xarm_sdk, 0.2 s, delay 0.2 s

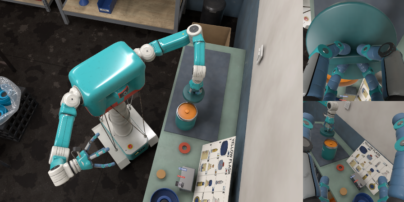R 484 -288 1337, 9 99 -10, 90 -12 -41, 126, tips 0 -73 123, 72 0 123, 0 72 123, -72 0 123. L 387 384 1004, 0 -1 -100, -7 100 -1, 21, tips 0 16 121, 15 0 123, 0 -18 122, -16 0 122. Base. Camera 930 -341 2495, -39 28 -88, 62 79 -2
right.set_servo_cartesian([484.3, -287.6, 1336.9, -103.4, -64.9, 7.0])
right.set_gripper_position(850)
right.move_thumb(0.0, -72.6, 123.2)
right.move_index(72.4, 0.0, 123.3)
right.move_middle(0.0, 72.4, 123.3)
right.move_ring(-72.4, 0.0, 123.3)
left.set_servo_cartesian([387.2, 383.8, 1004.0, -179.7, -0.1, -176.0])
left.set_gripper_position(139)
left.move_thumb(0.0, 15.9, 121.2)
left.move_index(15.2, 0.0, 122.7)
left.move_middle(0.0, -18.0, 122.3)
left.move_ring(-16.4, 0.0, 122.1)
base.move(0.0, 0.0, 0.0)

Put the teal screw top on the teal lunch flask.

right.set_servo_cartesian([484.5, -287.5, 1336.9, -103.4, -64.8, 7.0])
left.set_servo_cartesian([435.0, 298.0, 1004.9, -179.8, -0.3, -170.4])
left.set_gripper_position(39)
left.move_thumb(0.0, -6.5, 106.6)
left.move_index(-19.8, 0.0, 95.7)
left.move_middle(0.0, 16.9, 95.8)
left.move_ring(16.4, 0.0, 96.3)
